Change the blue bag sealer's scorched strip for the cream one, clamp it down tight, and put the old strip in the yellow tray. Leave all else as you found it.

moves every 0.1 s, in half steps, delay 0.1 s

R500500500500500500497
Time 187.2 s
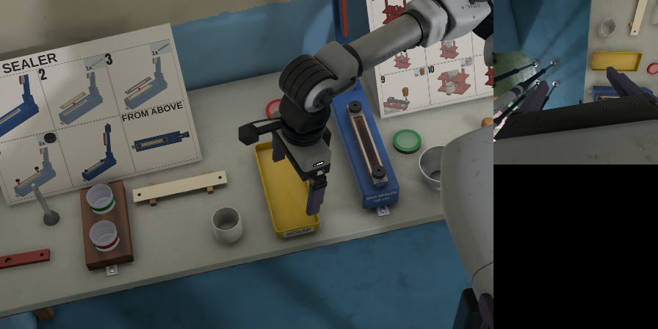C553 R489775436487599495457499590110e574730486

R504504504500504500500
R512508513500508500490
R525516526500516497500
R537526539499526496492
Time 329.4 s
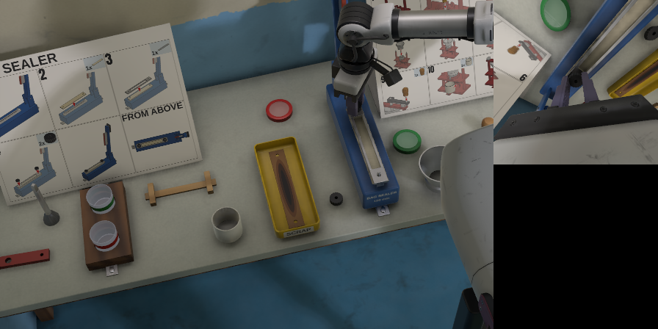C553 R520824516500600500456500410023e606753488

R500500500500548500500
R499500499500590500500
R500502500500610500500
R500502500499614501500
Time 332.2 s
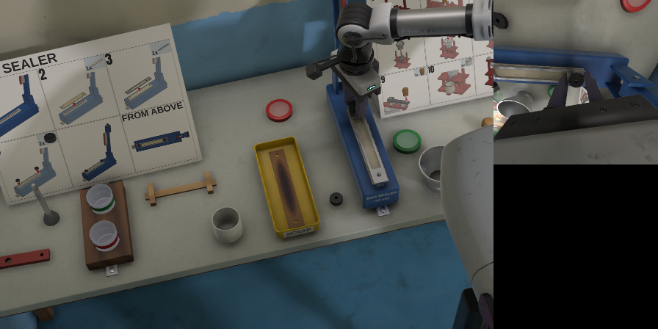C553 R520825516500600500444500583032e605749488

R500500500500384500500
R500502500500384500500
R500500500501384501500
R500500500503384500500
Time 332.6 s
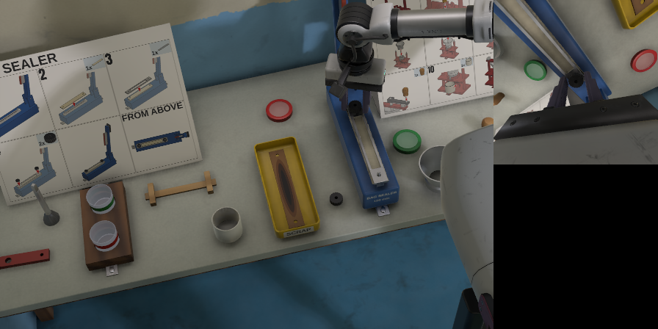C553 R520824516500600500400500504032e605752488

R500500500501384499500
R500500500501384499500
R500500500500384500500
R501500499500392500500
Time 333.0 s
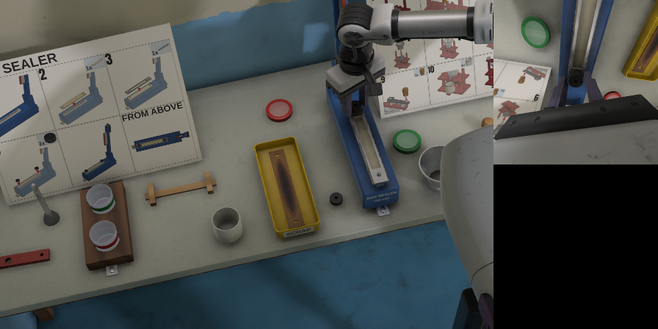C553 R520824516500600500430500429032e606753488

R500500500500430500500
R500500500500472500500
hold
R500500500500500500468
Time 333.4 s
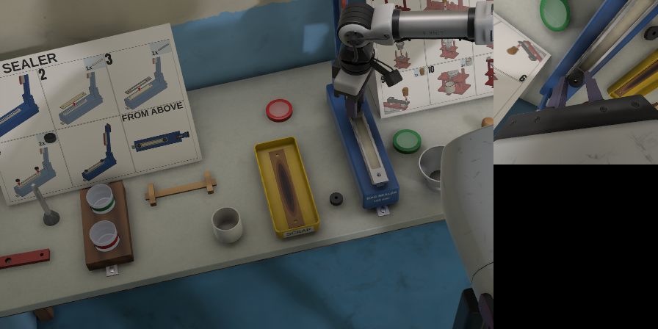C553 R520824516500600500456500410032e606754488

hold
hold
hold
hold
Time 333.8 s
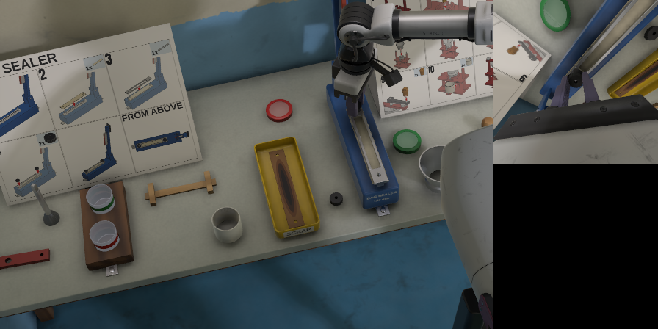C553 R520824516500600500456500410024e606754488

hold
R499500499500546500500
R499500499500594500500
R500500500500614500500
R500500500500616500500
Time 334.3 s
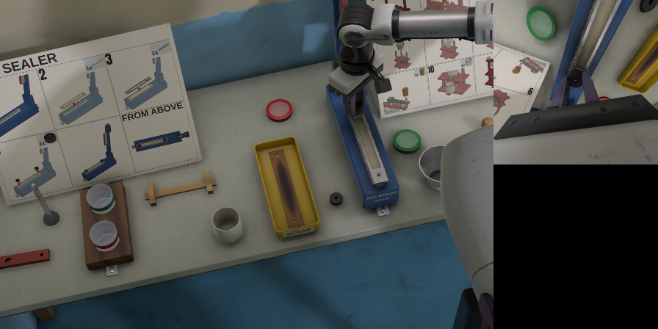C553 R520824516500600500423500436024e606753488

R500500500499616501500
R500500500499616501500
R500500500499616501500
R500500500499616501500e500500500
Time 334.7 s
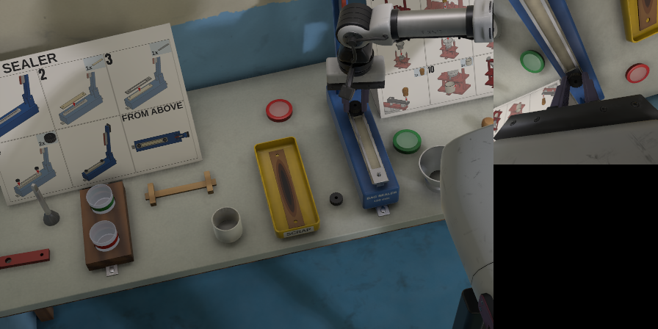C553 R520824516500600500403500524024e605751488

R500500500499616501500
R501500499499616501500
R501500499499618501500
R501500499499618501500
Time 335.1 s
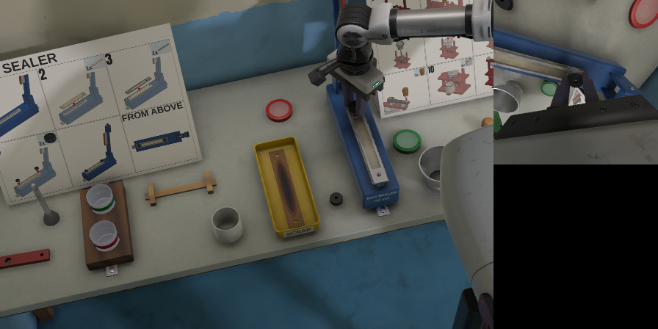C553 R520824516500600500453500588024e605750488

R501500499500616500500
R501500499500616500500
R503500497500616500500
R503500497500608500510
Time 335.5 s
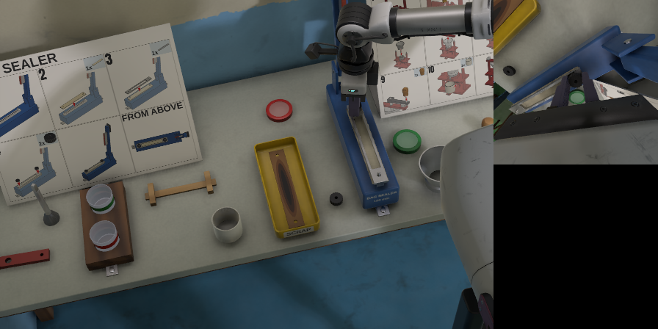C553 R520825517500600500524500597024e604748488

R503500497500570500508
hold
R503500497499504499500
hold
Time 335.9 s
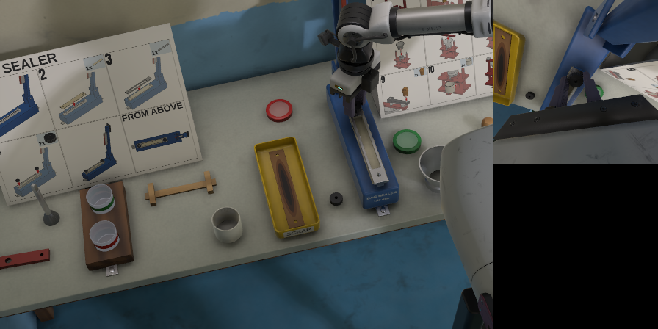C553 R520825516500600500561500579032e604746488

hold
R499500499500492500500
R500500500500454500500
R500500500500412500500
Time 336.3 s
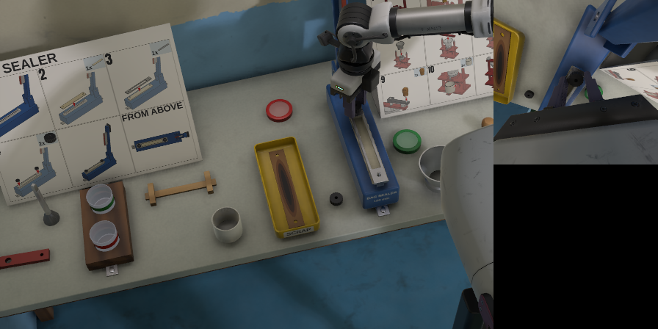C553 R520825516500600500557500582032e604746488

R500500500500388500500
R500500500500384500500
R500500500500384500500
R500500500500384500500
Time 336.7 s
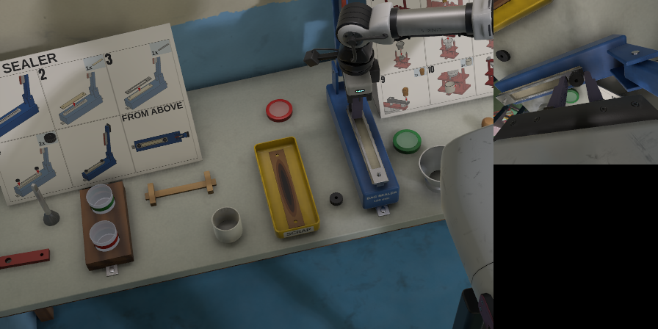C553 R520825516500600500482500598032e604748488

R500500500500384500500
R500500500500384500500
R500500500500384500500
R500500500500384500500
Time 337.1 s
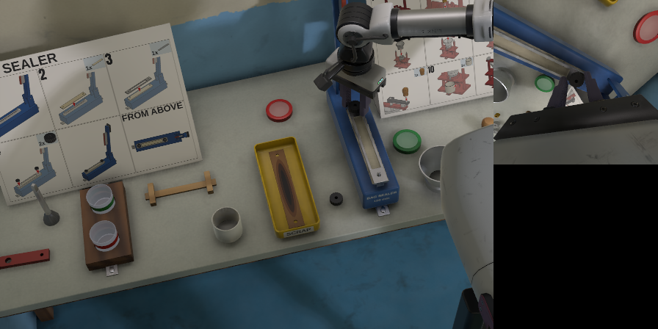C553 R520824516500600500415500553032e605750488

R500500500500384500500
R500500500500384500500
R500500500501384501500
R500500500501384501500
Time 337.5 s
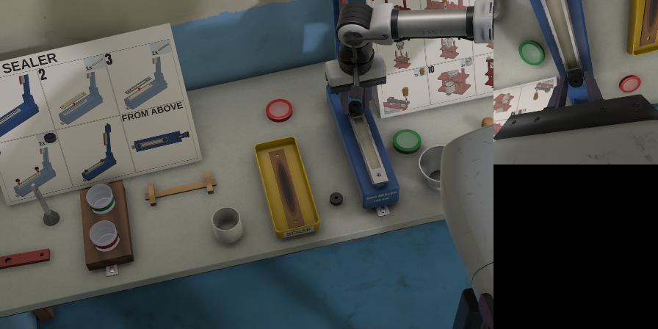C553 R520824516500600500407500463032e606753488

R500500500501384499500
R500502500501390499500
R500502500500430500500
R500500500500472500500
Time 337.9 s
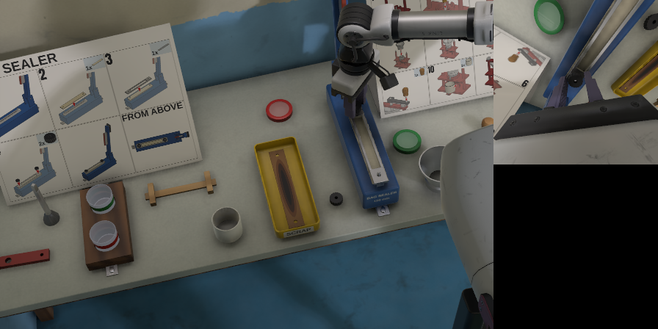C553 R520825516500600500451500413032e606753488

hold
R500500500500500500468
R500500500
hold
hold
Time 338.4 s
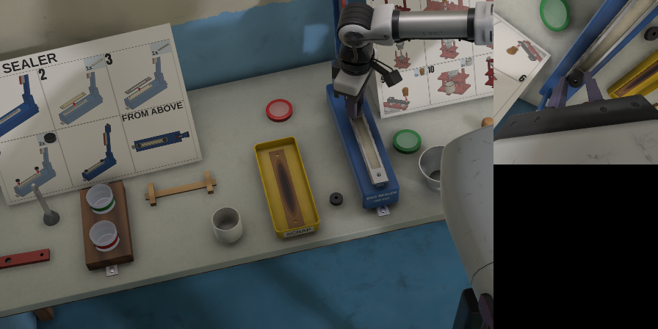C553 R520825516500600500456500410032e606754488

hold
hold
R500500500500508500500
R500500500500546500500
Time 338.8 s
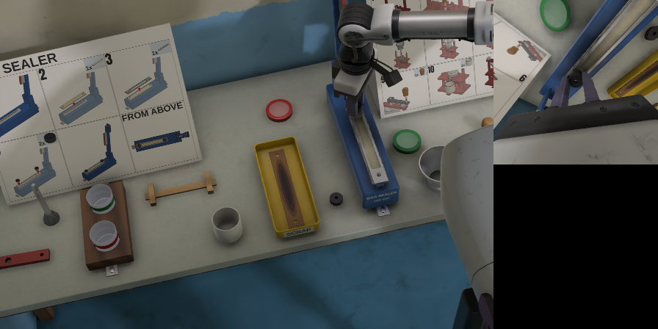C553 R520825516500600500454500411025e606754488

R499500499500588500500
R499500499500612500500
R500500500500616500500
R500500500499616501500
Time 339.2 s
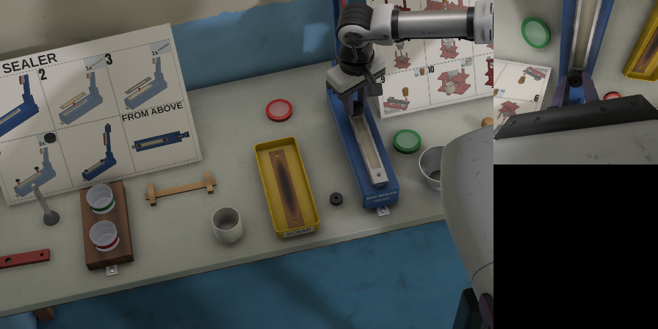C553 R520825516500600500411500454025e605753488

R500500500499616501500
R500500500499616501500
R500500500499616501500
R500500500499616501500e504500499
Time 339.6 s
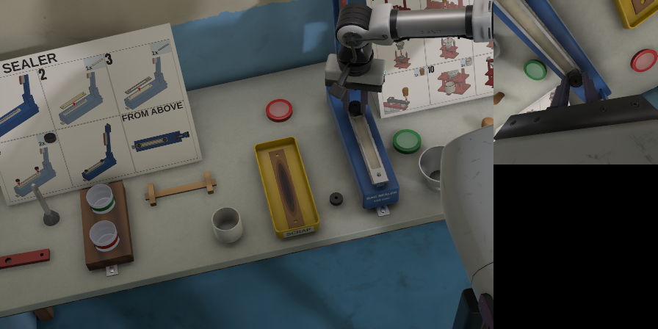C553 R520825516501600500406501534025e605751488

R501500499499618501500
R501500499499618501500
R501500499500616500500
R501500499500616500500
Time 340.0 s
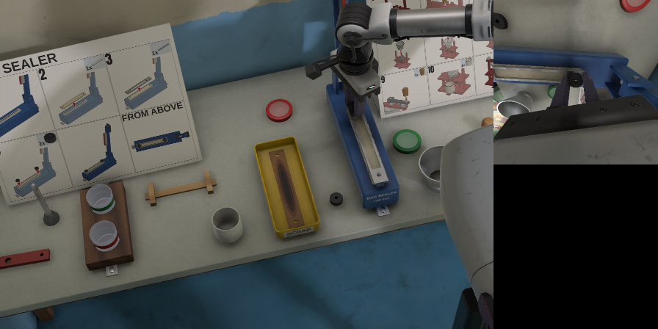C553 R520825516500600500462500593025e605750488

R501500499500616500500
R501500499500616500500
R503500497500608500510
R503500497500570500507
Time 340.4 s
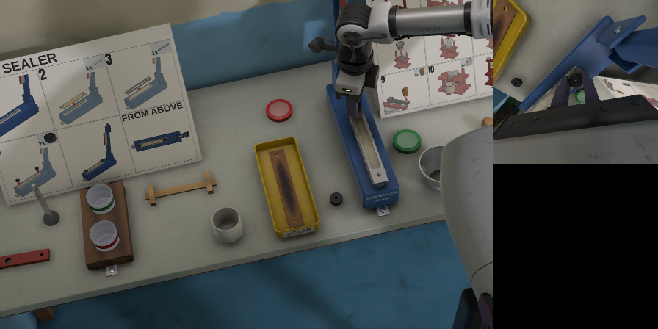C553 R520825517500600500543500590025e604748488

R503500497500528500500
hold
R500500500500492500500
R499500501500454500500
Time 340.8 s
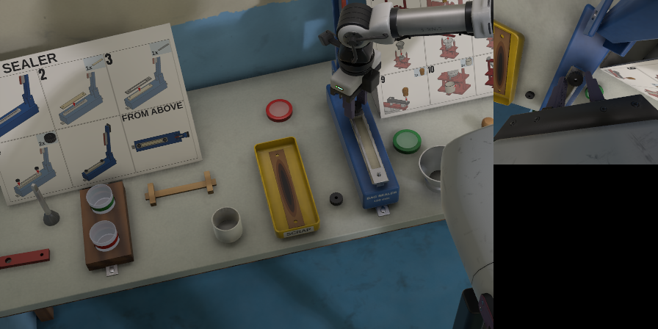C553 R520825516500600500560500580032e604747488

R500500500500412500500
R500500500500388500500
R500500500500384500500
R500500500500384500500
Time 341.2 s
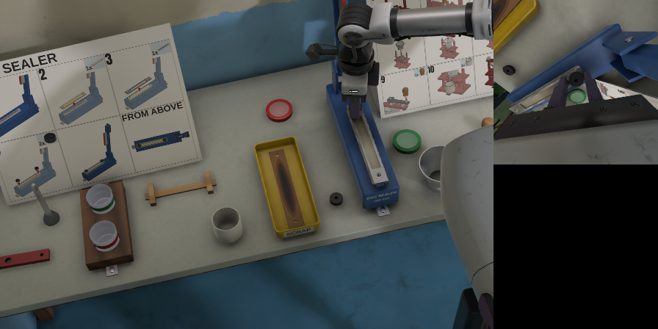C553 R520825516500600500503500600032e604748488

R500500500500386500500
R500500500500386500500
R500500500500384500500
R500500500500384500500
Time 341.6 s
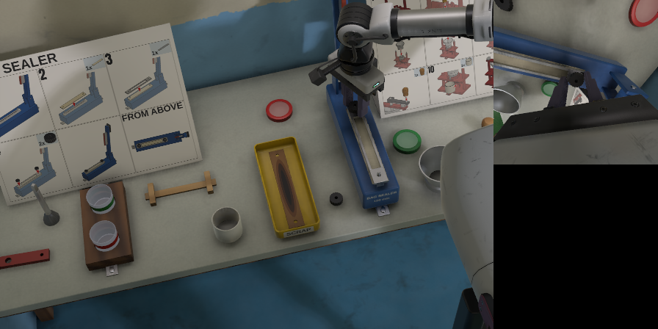C553 R520825516500600500429500570032e605750488

R500500500500384500500
R500500500501384501500
R500500500501392501500
R500500500501432499500
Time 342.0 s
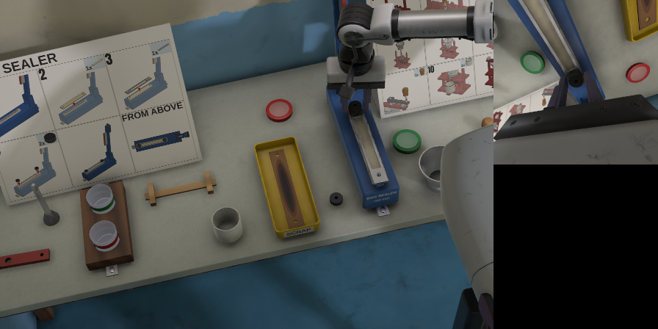C553 R520825516499600500401499486032e606752488

R500500500501474499500
hold
R500500500500500500468
hold
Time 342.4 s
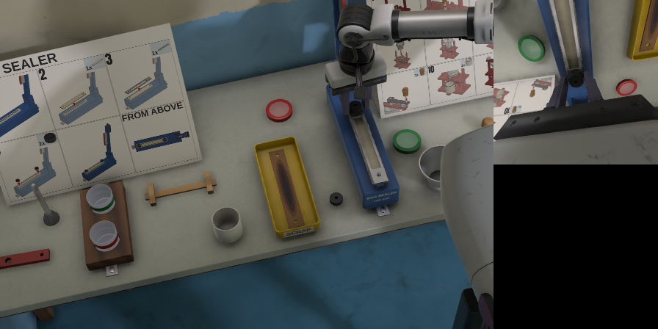C553 R520825516500600500403500474032e606752488

hold
hold
hold
hold
R500500500500544500500
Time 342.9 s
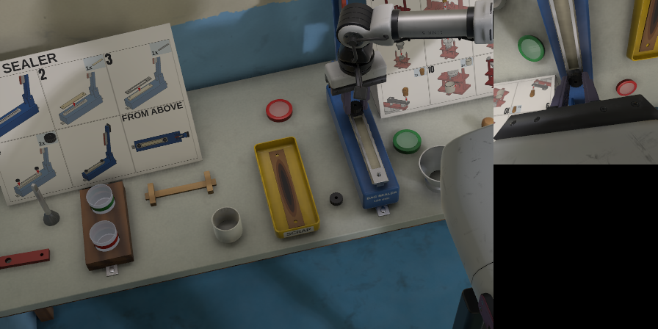C553 R520825516500600500403500474025e605752488

R500502500499590501500
R500502500499612501500
R500502500499612501500
R500502500499612501500
